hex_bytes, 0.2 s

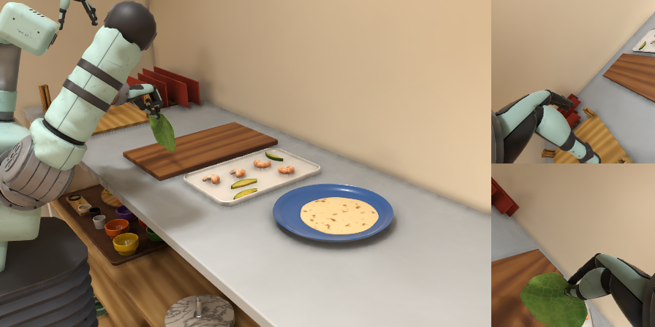R -241 401 1293, 36 89 28, 71 -46 54, 0, tips 10 37 104, 14 43 105, 5 38 53. L -484 207 1551, 0 100 0, -82 0 -58, 81, tips 13 10 103, 18 -89 104, 3 -90 105. Base. Camera 552, -2 39 92, 100 5 0

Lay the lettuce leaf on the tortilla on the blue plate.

5E78E786F81D7DF860FFF8008008008008008008008008008057FE7FF800800800000800800800800800800800800800800800800
